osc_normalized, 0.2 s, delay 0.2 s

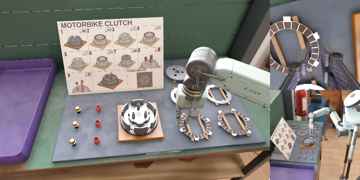R 578 -30 56, 0 0 -100, 22 97 0, 22. Camera 225 178 590, 69 -7 -72, -10 -100 0

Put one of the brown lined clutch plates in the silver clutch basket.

[0.001, -0.002, -0.015, 0.000, 0.000, 0.000, 0.64]
